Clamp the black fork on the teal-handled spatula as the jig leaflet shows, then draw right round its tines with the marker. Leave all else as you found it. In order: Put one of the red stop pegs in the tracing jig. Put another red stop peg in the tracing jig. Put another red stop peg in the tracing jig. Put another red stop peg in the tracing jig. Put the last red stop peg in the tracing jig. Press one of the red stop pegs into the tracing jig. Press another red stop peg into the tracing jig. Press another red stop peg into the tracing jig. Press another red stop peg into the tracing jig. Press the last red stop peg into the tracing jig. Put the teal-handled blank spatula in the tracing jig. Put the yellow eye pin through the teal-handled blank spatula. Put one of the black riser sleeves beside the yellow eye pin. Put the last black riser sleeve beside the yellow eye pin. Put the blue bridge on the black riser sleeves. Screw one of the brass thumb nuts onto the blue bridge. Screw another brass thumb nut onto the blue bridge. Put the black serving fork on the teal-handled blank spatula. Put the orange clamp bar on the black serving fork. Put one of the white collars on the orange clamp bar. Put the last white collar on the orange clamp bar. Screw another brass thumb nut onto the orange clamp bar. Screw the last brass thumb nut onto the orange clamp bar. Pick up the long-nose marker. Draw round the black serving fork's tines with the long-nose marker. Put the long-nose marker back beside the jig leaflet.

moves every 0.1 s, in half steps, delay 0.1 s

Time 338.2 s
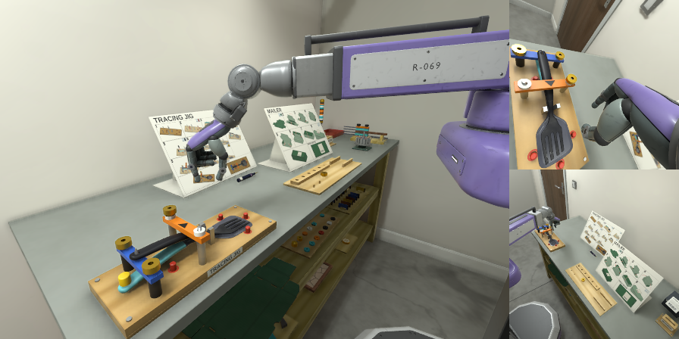C519 R474549389510599503401510500018t515522622i515573623m506537587r491532578l482532570e520495385

R581510593498492481500t500497500i500502500m500500501
R580514598496492482500
R577518599494494487500i500502500
R578520601491496491500r499500500
R575520600491498495500
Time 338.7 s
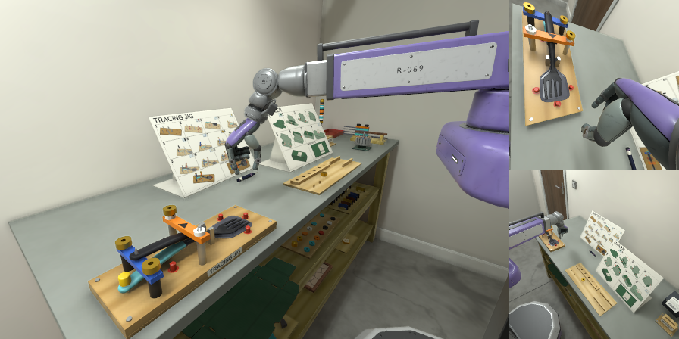C519 R496553414523597500403523493019t515521622i515573623m506536587r492532578l482532570e533495407

R574522603492498501500
R573524601492498508500
R574524603494498511500
R574524598500496515500
R576522598504494518500
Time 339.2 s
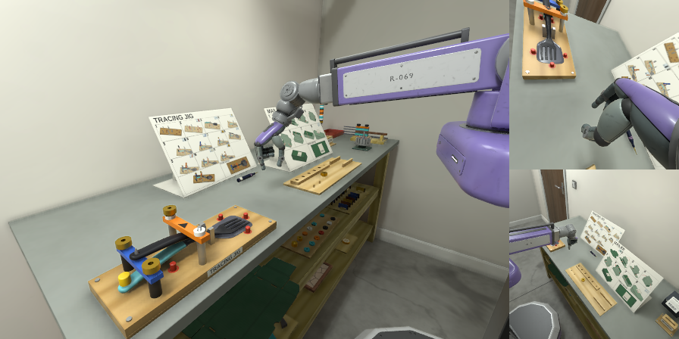C519 R515560441517598493402516489019t515521622i515573623m506536587r491532578l481532571e550501432

R582518595506494519500
R586514591508494518500
R594508583508494514500
R598502577507494510500
R603498570
